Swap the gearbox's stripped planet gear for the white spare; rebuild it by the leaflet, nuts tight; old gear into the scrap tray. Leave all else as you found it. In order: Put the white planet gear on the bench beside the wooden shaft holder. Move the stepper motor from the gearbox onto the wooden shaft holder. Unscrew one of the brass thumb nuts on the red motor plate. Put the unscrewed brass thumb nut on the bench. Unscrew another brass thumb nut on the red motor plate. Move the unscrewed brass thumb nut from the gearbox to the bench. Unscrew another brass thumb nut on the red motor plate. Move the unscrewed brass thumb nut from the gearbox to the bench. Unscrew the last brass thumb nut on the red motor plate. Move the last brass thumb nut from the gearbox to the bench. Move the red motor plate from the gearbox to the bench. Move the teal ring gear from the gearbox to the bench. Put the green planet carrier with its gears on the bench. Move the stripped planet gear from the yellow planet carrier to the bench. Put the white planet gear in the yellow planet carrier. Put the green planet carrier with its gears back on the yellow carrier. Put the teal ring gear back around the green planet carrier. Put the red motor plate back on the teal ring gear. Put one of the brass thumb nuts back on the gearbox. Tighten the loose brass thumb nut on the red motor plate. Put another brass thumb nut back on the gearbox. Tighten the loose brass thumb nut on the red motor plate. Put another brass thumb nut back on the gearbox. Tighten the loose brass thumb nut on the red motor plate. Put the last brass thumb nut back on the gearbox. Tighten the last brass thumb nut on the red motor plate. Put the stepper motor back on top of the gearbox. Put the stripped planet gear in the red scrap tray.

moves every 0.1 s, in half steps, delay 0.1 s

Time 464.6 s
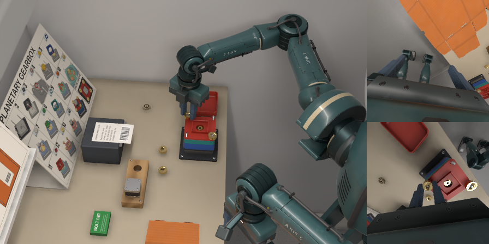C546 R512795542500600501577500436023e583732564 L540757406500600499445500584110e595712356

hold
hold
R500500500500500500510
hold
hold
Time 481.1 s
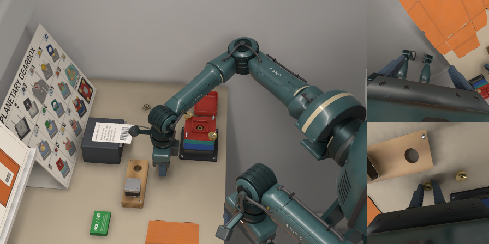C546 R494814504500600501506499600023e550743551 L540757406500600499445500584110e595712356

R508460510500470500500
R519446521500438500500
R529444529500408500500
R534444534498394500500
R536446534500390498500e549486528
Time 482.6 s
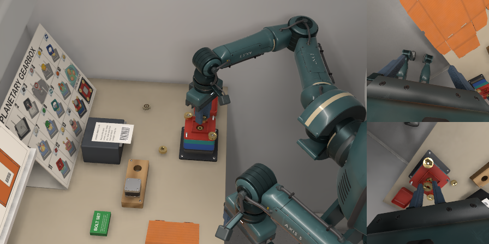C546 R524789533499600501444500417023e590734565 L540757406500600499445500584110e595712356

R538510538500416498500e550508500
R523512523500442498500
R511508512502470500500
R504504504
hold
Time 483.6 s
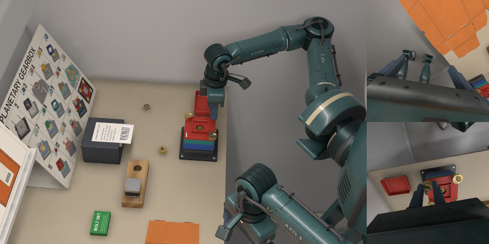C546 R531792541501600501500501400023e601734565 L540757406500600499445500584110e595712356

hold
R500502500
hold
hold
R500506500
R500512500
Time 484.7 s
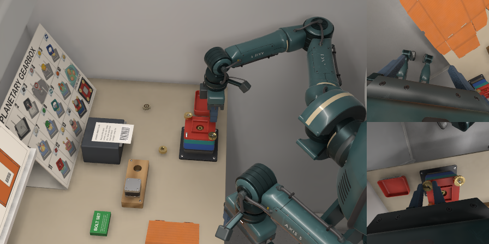C546 R531795540500600501497501400023e602734565 L540757406500600499445500584110e595712356

R500500500500612500500
R500500500500612500500e500500500
R500500500500612500500
R498500500500614500500
R498500500500614500500e498496500
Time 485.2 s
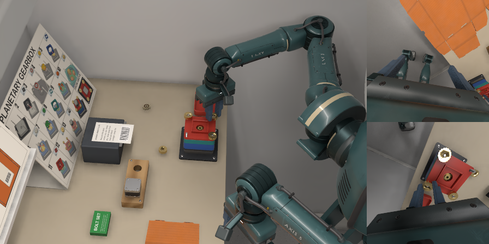C546 R531795541500600501413500452023e602733565 L540757406500600499445500584110e595712356

R498500500500614500500
R498500500500614500500e500496500
R498500500502614500500
R498500500502614500500e498496500
R498500500500612500500
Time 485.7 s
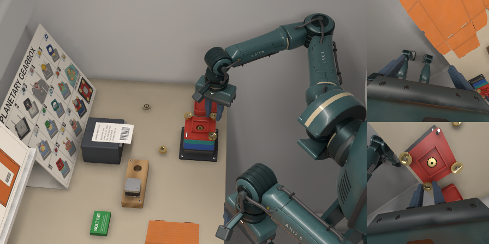C546 R531795540501600501415500553023e602731565 L540757406500600499445500584110e595712356

R498500500500612500500
R496500500502614500500e498494500
R496500500502614500500
R496500500502614502500e500496500
R496500500502614502500
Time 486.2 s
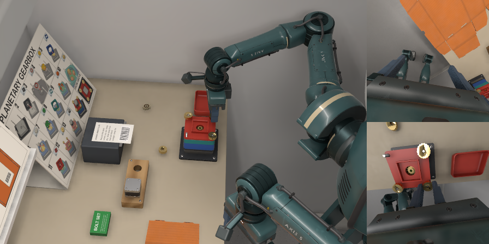C546 R532795540501600501503499600023e601730565 L540757406500600499445500584110e595712356

R496500500502614502500
R496500502502614502500e498492498
R496500502502614502500
R496500502502614500500e500494500
R496500502502614500500
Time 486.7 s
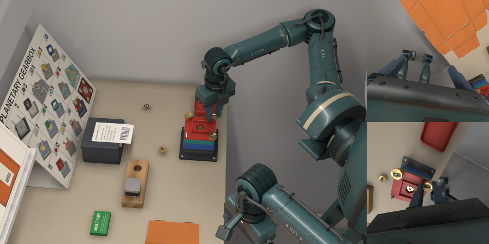C546 R531795540501600500589499546023e601727564 L540757406500600499445500584110e595712356

R496500502502614500500e496490498
R498500502502614500500
R498498502502614500500e498492498
R498498502502606500500
R498498502502568500500
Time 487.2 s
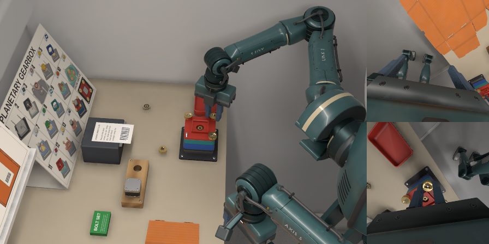C546 R531795540501600500584499446023e601725564 L540757406500600499445500584110e595712356

hold
hold
hold
R498498502500500502510
hold
hold
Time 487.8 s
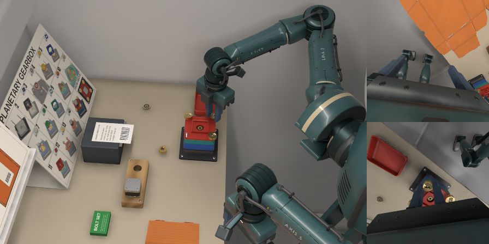C546 R531795540501600500571500430023e601724563 L540757406500600499445500584110e595712356

hold
R500502500502474498500
R500502498500430498500e498512504
R500500500500398500500
R500500500500386500500
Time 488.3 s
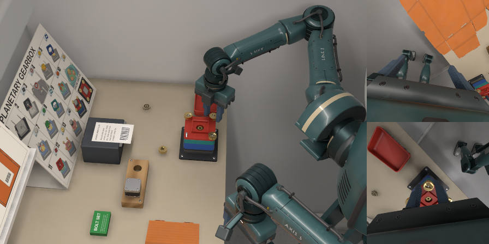C546 R531795540501600501586500448033e600724564 L540757406500600499445500584110e595712356

R502500500500386500500e502512502
R502500500500386500500
R500500500500386500500e506514504
R500500500500388500500
R500500500498386500500
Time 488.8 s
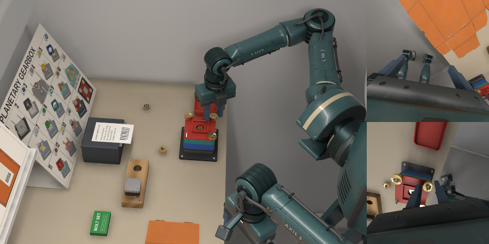C546 R531795540500600501587499549033e601727564 L540757406500600499445500584110e595712356

R500500500500386500500e502510502
R500500500500386500500
R500500500500386500500e502512502
R500500502500386500500
R500500500500388500500
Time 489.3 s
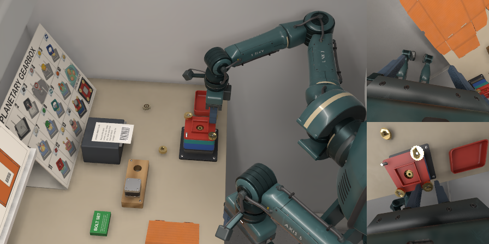C546 R531795540500600501500499600033e601730565 L540757406500600499445500584110e595712356

R500498500500388498500e500508502
R500498500500386498500
R500500500500386500500
R500500500498386500500e504508502
R500500500498386500500
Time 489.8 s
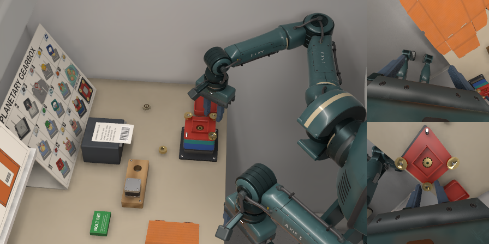C546 R531795540501600501413500549033e601731565 L540757406500600499445500584110e595712356

R500500500500386500500e502512502
R500500500500386500500
R500500500500386500500
R500500500500386500500e498506500
R500500500500388500500
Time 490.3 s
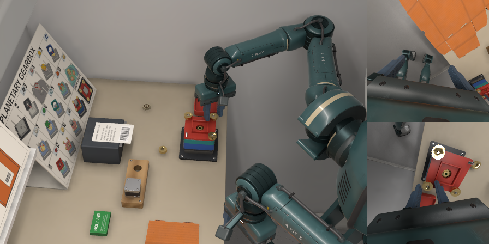C546 R531795541500600501415501448033e602733565 L540757406500600499445500584110e595712356

R498500500500386500500
R500500500500386500500e498506500
R500500498500412500480
R500500500500456500500
hold
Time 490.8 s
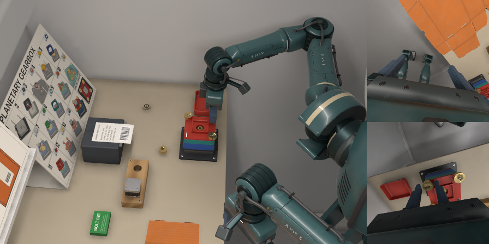C546 R531795540500600501496501400030e602735565 L540757406500600499445500584110e595712356

hold
hold
R500500500
R500500500500526500500
R500500500500570500500e500498500
R500500500500602500500
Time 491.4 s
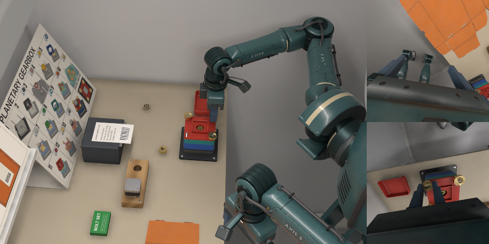C546 R531795540500600501494501400023e602734565 L540757406500600499445500584110e595712356

R500500500500612500500e500498500
R500500500500614500500
R500500500500614500500e500498500
R500500500500614500500
R500500500500614500500e496496498
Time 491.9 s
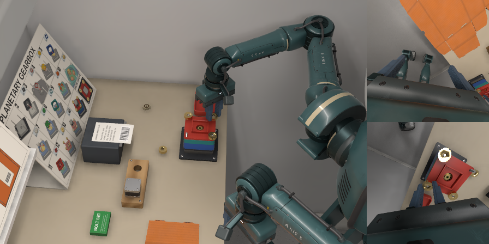C546 R531795541500600501413500451023e602733565 L540757406500600499445500584110e595712356

R500500500500614500500
R500500500500614500500e496496498
R498500500500614500500
R498500500500614500500e498498500
R498500500500614500500
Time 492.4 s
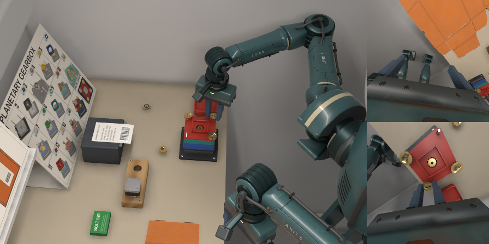C546 R531795541500600501415500552023e602731565 L540757406500600499445500584110e595712356

R498500500500614500500
R498500500500614500500e496492498
R498500500500614500500
R496500500502614500500e496496500
R496500500502614500500
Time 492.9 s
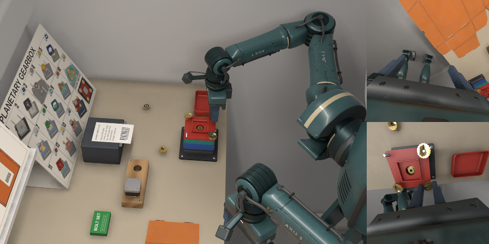C546 R532795540500600500503500600023e602729564 L540757406500600499445500584110e595712356

R496500500500616500500e500494500
R496500500502616500500
R496500502502614500500e496490498
R498500502502614502500
R498500502502614502500e500494498
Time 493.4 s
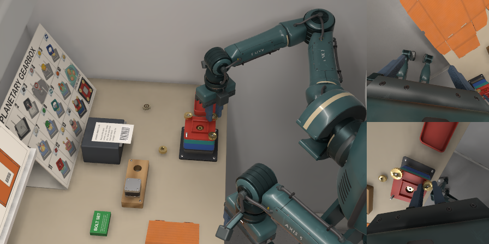C546 R531795540501600500589499546023e601727564 L540757406500600499445500584110e595712356

R498500502502614500500
R498500502500614500500e498492498
R498500502500614500500
R498500502500588500500e498492498
R498500502500544500500
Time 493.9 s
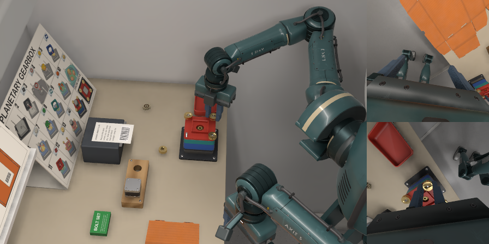C546 R531795540501600500584500445023e601724563 L540757406500600499445500584110e595712356

hold
hold
R500500502502500500510
hold
R500500500
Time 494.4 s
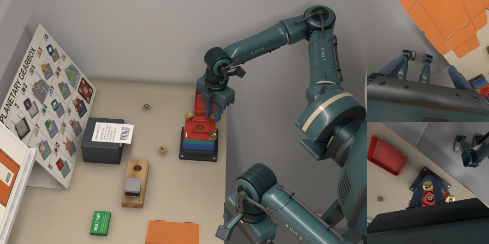C546 R531795540500600501571500430028e600724563 L540757406500600499445500584110e595712356

hold
R500500500498492500500
R500500500498452500500
R500500500500410500500e504512504
R500500500500392500500
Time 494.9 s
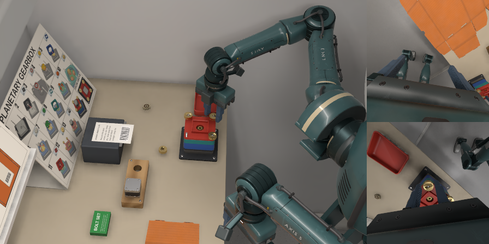C546 R531795540500600500581500441033e601724563 L540757406500600499445500584110e595712356

R500500500500388500500
R502500500500386500500e502512502
R502500500500386500500
R500500500500386500500e500512502
R500500500500386500500
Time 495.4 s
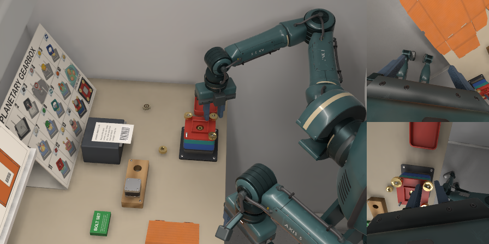C546 R531795540500600500592499539033e601727564 L540757406500600499445500584110e595712356

R500500500500386500500e502510502
R500500500500386500500
R500500500500386500500e502510502
R500500500500386500500
R500500500500386500500e502512502
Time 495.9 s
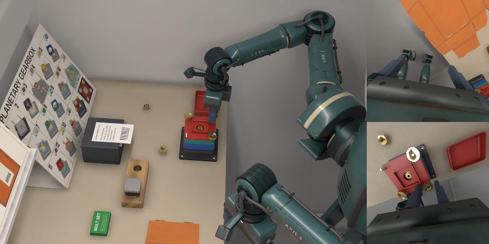C546 R531795540500600501511499599033e601729565 L540757406500600499445500584110e595712356

R500500500500386500500
R500500500500386498500
R500500500500386498500e500508502
R498500500498388500500
R500500500498388500500
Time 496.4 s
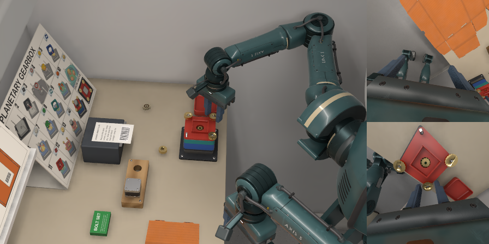C546 R531795540501600501418500558033e601731565 L540757406500600499445500584110e595712356

R500500500500386500500e498508500
R500498500500386500500
R500500500500386500500
R500500500500386500500e498506500
R500500500500386498500
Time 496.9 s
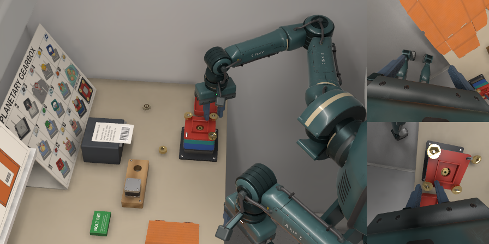C546 R531795540500600501409500458033e602733565 L540757406500600499445500584110e595712356

R500500500500386500500e498508500
R500500500500386500500
R500500500500394500480e498506500
R500500500500434500500
hold
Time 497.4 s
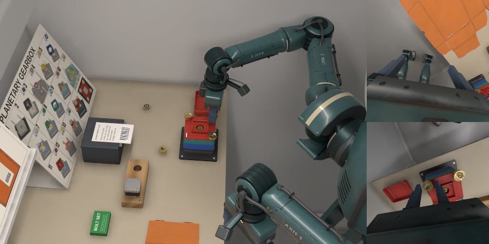C546 R531795540500600501491501400031e602734565 L540757406500600499445500584110e595712356

R500500500
R500500500500508498500
R500500500500546498500
R500500500500588500500e500500500
R500500500500610500500
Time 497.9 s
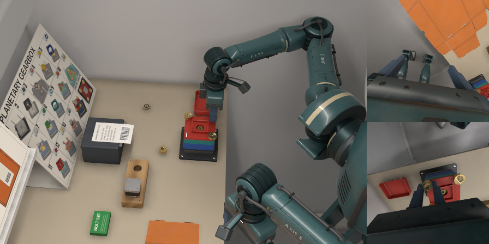C546 R531795540501600501487501401023e601734565 L540757406500600499445500584110e595712356

R500500500500614500500e502496500
R500500500500614500500
R500500500502614500500e500496500
R500500500502614500500
R500500500500614500500e502498500
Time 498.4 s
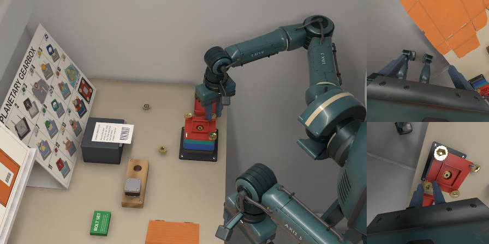C546 R531795541501600501408501461023e602733565 L540757406500600499445500584110e595712356

R500500500500614500500
R498500498500614500500e500496500
R498500498502614500500
R498500500502614500500e500492500
R498500500500614500500
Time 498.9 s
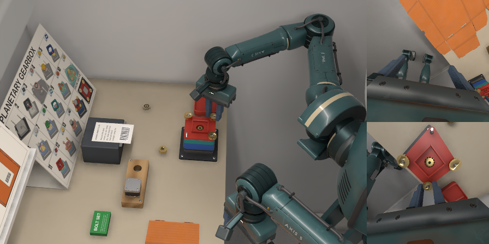C546 R531795541501600501421500561023e601731565 L540757406500600499445500584110e595712356

R498500500500614502500e498496498
R498500500500614502500
R498500500502614500500e498496500
R496500500502614500500
R496500500502614502500e496492498
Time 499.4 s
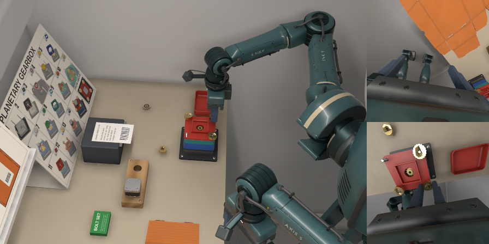C546 R532795540501600500514500599023e601729565 L540757406500600499445500584110e595712356

R496500500502614502500
R496500502502614500500e502492500
R498500502502614500500
R498500502502614500500e498492498
R498500502502614500500
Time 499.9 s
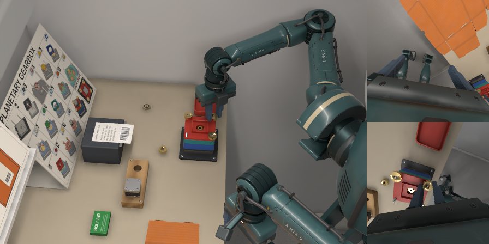C546 R531795540501600500593499536023e601727564 L540757406500600499445500584110e595712356

R498500502502614500500e496490498
R498500502502614500500
R498500502502606500500e496490498
R498500502502568500500
hold
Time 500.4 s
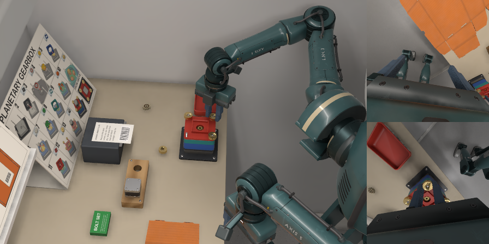C546 R531795540501600500579500438023e601724564 L540757406500600499445500584110e595712356

R498500502500504500500
hold
R500500502500500500510
hold
R500500500500498500500
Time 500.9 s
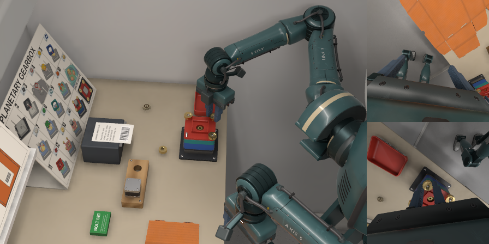C546 R531795540501600501571500430025e600724563 L540757406500600499445500584110e595712356

hold
R500500500500490500500
R500500500500452500500
R500500500500410500500e500512502
R500500500500390500500
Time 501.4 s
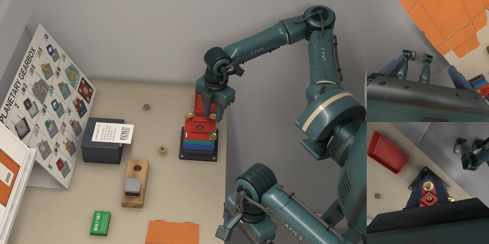C546 R531795540501600501581500441033e600724563 L540757406500600499445500584110e595712356

R500500500500386500500e504516504
R500500500500386500500
R500500500500384500500
R502500500500384500500e504510502
R502500500500384500500
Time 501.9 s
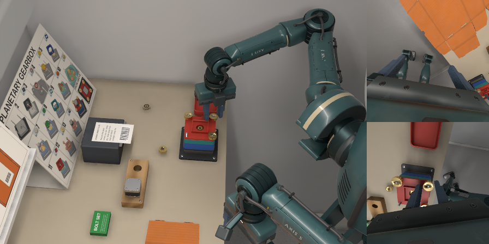C546 R531795540500600501591499541033e601727564 L540757406500600499445500584110e595712356

R500500500500386500500
R500500502500386500500e502512502
R500498500500384500500
R498500500500384500500
R500500500500384498500e498508502
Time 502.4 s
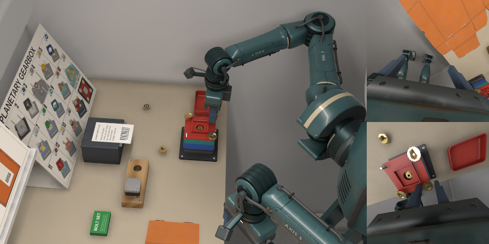C546 R531795540500600501508499600033e602730565 L540757406500600499445500584110e595712356

R500500500500386498500
R500500500500384500500e504508502
R500500500498384500500
R500500500498384500500e504512502
R500500500500386500500
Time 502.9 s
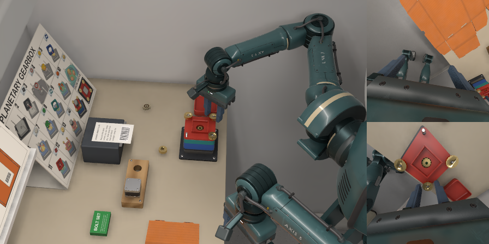C546 R531795540500600501416500554033e601731565 L540757406500600499445500584110e595712356

R500500500500386500500
R500500500500384500500e498506500
R500500500500384500500
R500500500500394500480e498508500
R498500500500434500500
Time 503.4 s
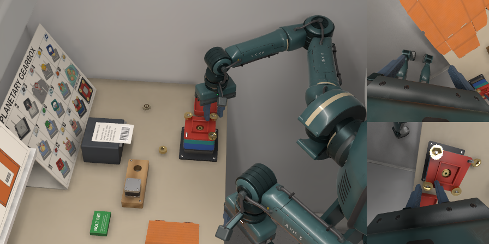C546 R531795540500600501412501452033e602733565 L540757406500600499445500584110e595712356

R498500500500476500500
R498500500500496500500
R500500500500508500500
R500500500500548500500
R500500500500590500500e500500500
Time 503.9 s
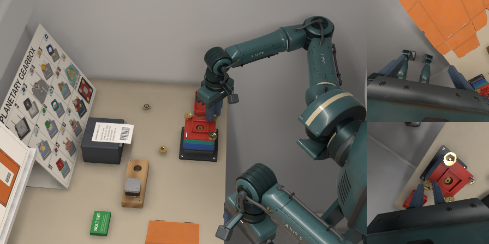C546 R531795540500600501429501430023e602734565 L540757406500600499445500584110e595712356

R500500500500612500500
R500500500500614500500
R500500500500614500500e496494498
R498500500500616500500
R498500500500616500500e500496500
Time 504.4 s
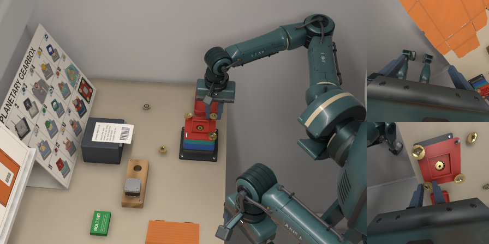C546 R531795540500600500402500518023e602732565 L540757406500600499445500584110e595712356

R498500500502614500500
R498500500502614500500e498496500
R498500500500616500500
R498500500500616500500e502494500
R498500500500614500500
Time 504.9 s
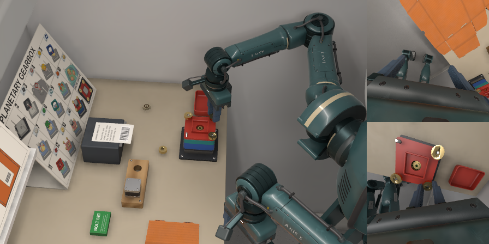C546 R531795540501600501469500595023e601730565 L540757406500600499445500584110e595712356

R498500500502616500500e500494500
R498500500502616500500
R498500500502616500500e496490498
R498500500502616500500
R498500500502614500500e496492498
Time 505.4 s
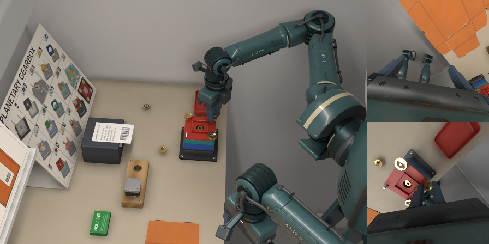C546 R531795540501600500569499573023e601728564 L540757406500600499445500584110e595712356

R498500500502614500500
R498500500502616500500e496490498
R498500500502616500500
R498500500502614500500e496490498
R498500500500606500500
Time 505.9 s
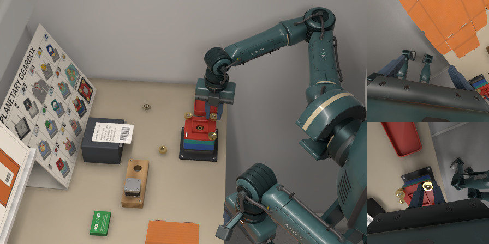C546 R531795540501600501597500474023e601725564 L540757406500600499445500584110e595712356

R498500500500568500500
R498498500500526500500
Re502506502
hold
hold
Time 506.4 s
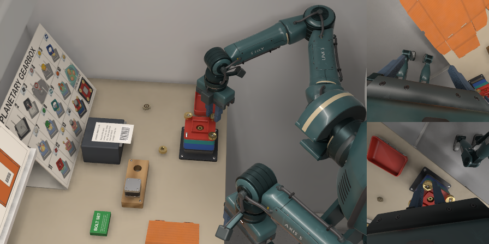C546 R531795540501600501571500430023e600724563 L540757406500600499445500584110e595712356

R498498500500498500510
hold
hold
R500500500500500500500
R500502500500492500500
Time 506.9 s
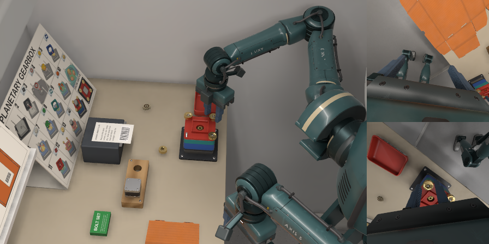C546 R531795540501600501572500430033e600724564 L540757406500600499445500584110e595712356

R502502500500452500500
R502500500500410500500e504510502
R500498500500392500500
R500500500500388500500
R500500500500386500500e500510502
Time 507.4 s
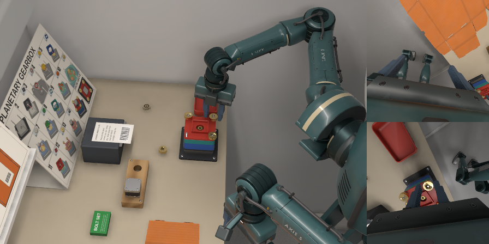C546 R531795540501600501597500477033e601726564 L540757406500600499445500584110e595712356

R502500500500386500500
R500500502500386500500e502512502
R500500502500386500500
R500500500500386500500e500512502
R500500500500386500500
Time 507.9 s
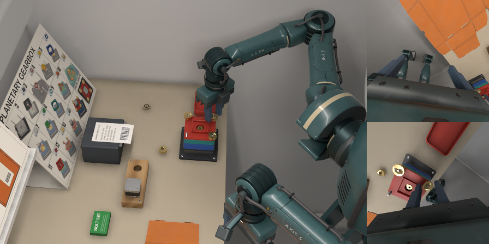C546 R531795540500600501567499574033e601728564 L540757406500600499445500584110e595712356

R500500500500386500500e502512502
R500500500500388498500
R500500500500388498500
R500500500498386500500e504510502
R500500500498384500500
